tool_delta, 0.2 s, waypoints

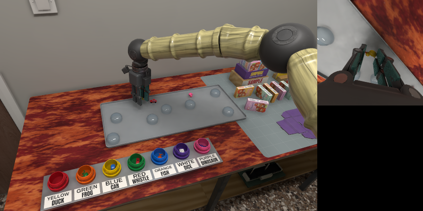R -60 596 729, 0 100 0, 69 0 73, 30. Camera 647, 2 66 75, 100 -3 0

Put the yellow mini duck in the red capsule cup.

R491462478499499502471
